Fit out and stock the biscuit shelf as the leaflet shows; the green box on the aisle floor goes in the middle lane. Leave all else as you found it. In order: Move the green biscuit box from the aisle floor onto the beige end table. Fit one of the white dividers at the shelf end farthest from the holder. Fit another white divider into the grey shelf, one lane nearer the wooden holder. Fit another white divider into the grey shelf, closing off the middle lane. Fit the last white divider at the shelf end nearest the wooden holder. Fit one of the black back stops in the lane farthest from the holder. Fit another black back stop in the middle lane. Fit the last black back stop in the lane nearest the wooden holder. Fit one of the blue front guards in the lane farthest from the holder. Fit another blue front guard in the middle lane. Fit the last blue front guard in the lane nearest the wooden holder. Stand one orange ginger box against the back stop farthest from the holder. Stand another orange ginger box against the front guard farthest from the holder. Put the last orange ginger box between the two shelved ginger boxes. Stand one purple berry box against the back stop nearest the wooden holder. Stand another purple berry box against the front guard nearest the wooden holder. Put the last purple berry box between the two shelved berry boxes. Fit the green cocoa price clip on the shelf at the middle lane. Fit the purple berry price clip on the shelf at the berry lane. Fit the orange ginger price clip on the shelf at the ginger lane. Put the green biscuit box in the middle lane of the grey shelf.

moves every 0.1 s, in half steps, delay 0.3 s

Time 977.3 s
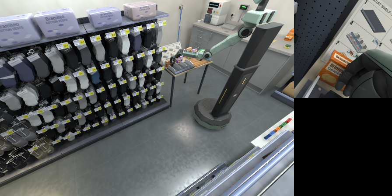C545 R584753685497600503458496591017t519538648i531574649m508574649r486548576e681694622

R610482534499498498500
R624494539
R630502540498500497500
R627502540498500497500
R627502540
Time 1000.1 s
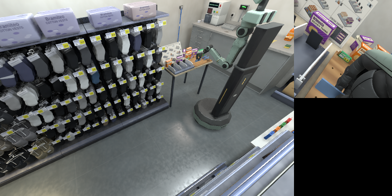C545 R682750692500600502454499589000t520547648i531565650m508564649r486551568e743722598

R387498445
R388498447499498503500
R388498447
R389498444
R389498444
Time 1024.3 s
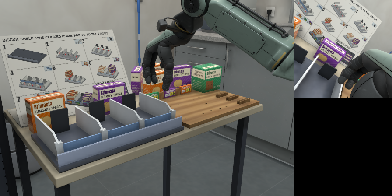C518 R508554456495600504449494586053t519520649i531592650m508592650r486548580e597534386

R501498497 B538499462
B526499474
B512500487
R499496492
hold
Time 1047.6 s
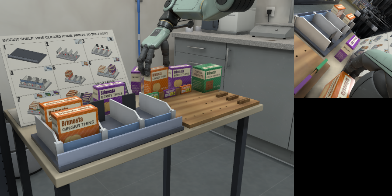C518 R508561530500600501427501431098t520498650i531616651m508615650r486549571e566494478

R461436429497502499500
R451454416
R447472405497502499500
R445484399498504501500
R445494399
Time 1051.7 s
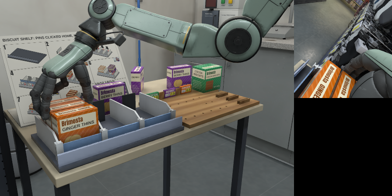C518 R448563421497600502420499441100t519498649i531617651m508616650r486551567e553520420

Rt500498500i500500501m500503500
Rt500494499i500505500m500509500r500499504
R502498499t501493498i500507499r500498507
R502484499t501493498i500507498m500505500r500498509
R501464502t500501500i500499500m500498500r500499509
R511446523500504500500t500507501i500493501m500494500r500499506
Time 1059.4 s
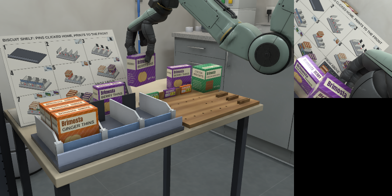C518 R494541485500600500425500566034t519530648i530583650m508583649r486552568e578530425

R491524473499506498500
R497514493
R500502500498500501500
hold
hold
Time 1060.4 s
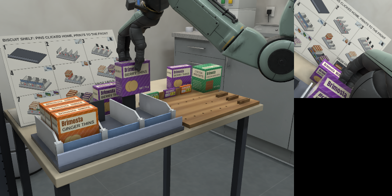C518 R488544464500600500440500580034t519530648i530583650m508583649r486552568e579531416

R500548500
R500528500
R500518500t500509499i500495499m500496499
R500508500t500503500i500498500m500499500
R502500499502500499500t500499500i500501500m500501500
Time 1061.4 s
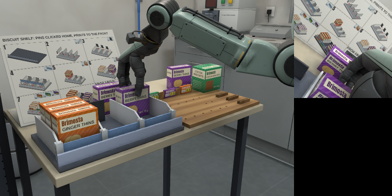C518 R488563465499600501440499580038t519528649i531584650m508585650r486552568e586533412

R500492500t501492501i500507500m500507500r500497507
R500474500r500497508
R504452509t500497500r500498508
R514428529t500499500r500499505
R527428556500502500500m500499500r500500503
R542452584498504501500r500500502
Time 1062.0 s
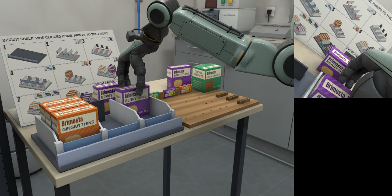C518 R488561465499600501440499580053t520520649i531592650m508593650r486549574e585533413

R552478604t500501500
R556496613499504498500
R556508613501506497500
R555512611502506499500
R557514611i500499500
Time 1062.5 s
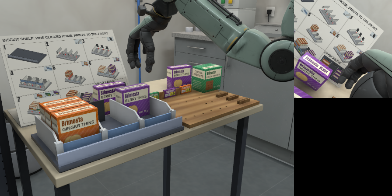C518 R496547482499600500442499581054t520519649i531593650m508592650r486548579e582532420

R558514613502504499500
R556512613502506499500
R555512611500506500500
R555512611502506499500
R555514611502506499500
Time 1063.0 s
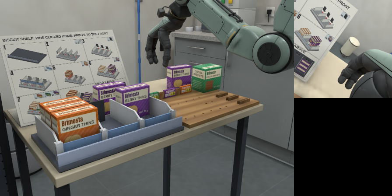C518 R512550513500600500445500584053t520520649i531592650m508592650r486548580e582529431

R554514610
R554514608502504499500
R544518590
R527522558503504501500
R511520528
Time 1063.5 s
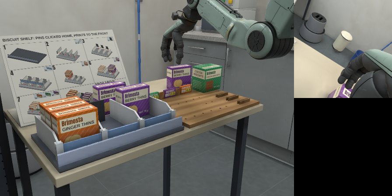C518 R528554544500600499449501586053t520520649i531592650m508592650r486548580e583523448

R501510508
hold
hold
hold
hold
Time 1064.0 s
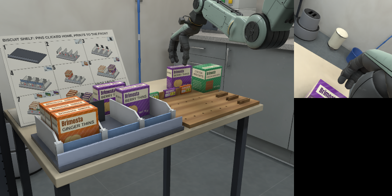C518 R535558559500600499451500587053t520520649i531592650m508592650r486548580e584519457

hold
hold
R499524498
R501546497t500502500i500497500m500498500
R501544497t500505500i500494500m500495500
R500524500t500509500i500491500m500492500
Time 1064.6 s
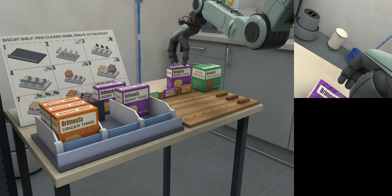C518 R534558558500600500451500587053t520520649i531592650m508592650r486548580e584519456

R500510500t500511500i500494500m500490500
Rt500504500i500494500m500495500
Rt500499500i500498500m500499500
Rt500504499i500496499m500498499r500500499
Rt501511497i499495498m500496498r500500497
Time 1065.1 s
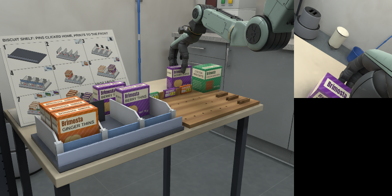C518 R535566558500600500451500587037t520528649i531584650m508584650r486548580e585520455

Rt501515497i499493498m500494498r500500496
hold
Rt501514497i499492498m499494498r500500497
Rt501513497r500500497
R501498502r500500497
Rr500501497
Rr500501497
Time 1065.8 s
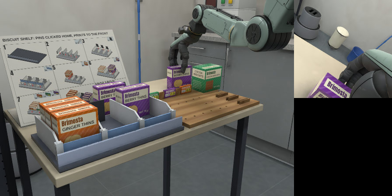C518 R535567558500600500451500587034t520529648i531582650m508583649r486548575e585520455

hold
Rr500501497
R500490500
R500476500
R493464473r500502498
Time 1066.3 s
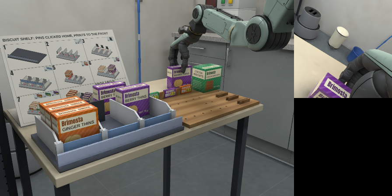C518 R535567558500600500451500587034t520529648i530582650m508583649r486549571e585520455

R480458428500498500500
R469460394499496498500
R464460383499496498500
R464462383
R466464382498496501500
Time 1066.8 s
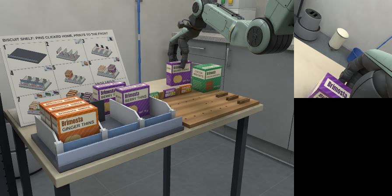C518 R533560551500600500450500587034t519529648i530582650m508583649r486552567e585523450

R466464382497494499500
R464462383
R464462383497496499500
R464462383498494501500
R466462382
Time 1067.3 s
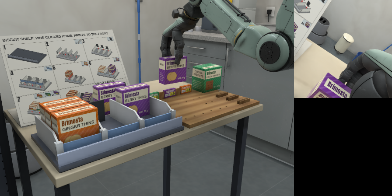C518 R523549519500600501447499585034t519529648i530582650m508583649r486552567e586530431

R466462382497496499500
R463462381497496499500
R463464381497496499500
R464470383497494499500
R463480381
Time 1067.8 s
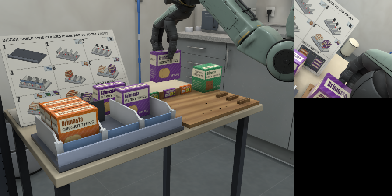C518 R514538487500600501444499583034t519529648i530582650m508583649r486552567e587533419

R466504387496496501500
R472542408498496501500
R480564435497496499500
R491560467
R498542490
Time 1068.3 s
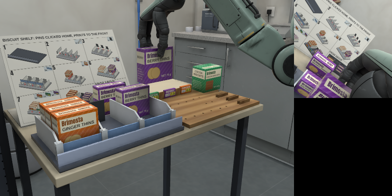C518 R504533456500600501441499581034t519529648i530582650m508583649r486552567e586533412

R499520498
hold
hold
hold
R500514500
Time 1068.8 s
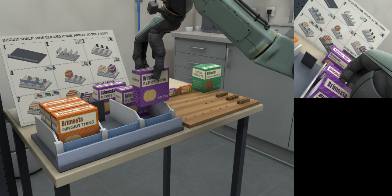C518 R502545447501600500440500580034t519529648i530582650m508583649r486552567e594534408

R498532501501500502500
R498554501
R500568500
R502560499
R502542499
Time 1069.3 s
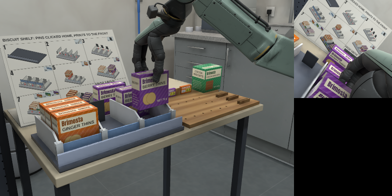C518 R501549447500600500440500580034t519529648i530582650m508583649r486552567e596534407

R500526500
R500518500t500510498i500494499m500496499
Rt500503500i500498500m500498500
Rt500499500i500501500m500501500
R500498500
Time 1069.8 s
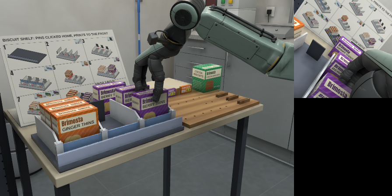C518 R501563446500600500440500580034t519529648i530582650m508583649r486552567e602535406

Ri500501500m500501500
Rt501500500i500501500m500501500
Rt500498500i500503500m500503500
Rt500493500i500508500m500508500r500498504
R500492500t500492500r500497507
R500474500t500494500r500497509
R497454503502496499500t500499500i500501500m501500500r500498507
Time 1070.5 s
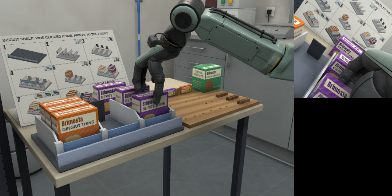C518 R501563446500600500440500580039t520527649i531585650m508585650r486552567e602535406

R489440511502486499500t500498500i500502500m500502500r500500505
R478442522502474499500t500495500i500506500m500506500r500500503
R468464534504460499500t500491500i500509500m500509500r500500502
R462488541506452498500t500489500i500511500m500511500
R461500543506448500500t500488500i500511500m500511500r500500501
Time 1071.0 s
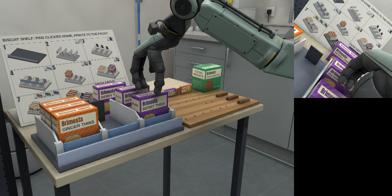C518 R500554447500600501436499577053t519520649i531592650m508592650r486548577e598535407

R459504544506446500500t500488500i500511500m500511500
R459508544504448500500t500489500i500511500m500511500
R459508542505448502500t500489500i500511500m500511500
R461508542507448501500t500489500m500511500
R461508543506448500500t501490499i500507500m500511500
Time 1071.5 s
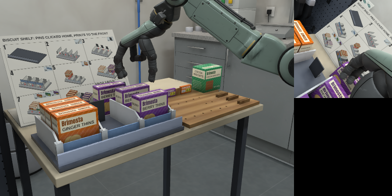C518 R490550458500600506409498541084t519505649i531608650m508608650r486548580e588533413

R461510543506446500500i500505500
R459508544504446500500i500505499
R459508544504448500500t500499500
R461508542506448500500
R462508541506450500500
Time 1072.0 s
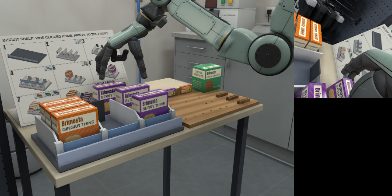C518 R479553470496599510400497492115t520488648i531622650m508624650r486548580e575529426

R468512534504458500500
R479518523504472500500
R492518512503486501500
R497510503
hold
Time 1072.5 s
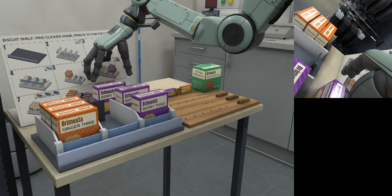C518 R468555482492599512415499447115t520487648i531620651m508625650r486548580e560518442

R500498500500500500500
hold
R500500500
R502510499
R502528499
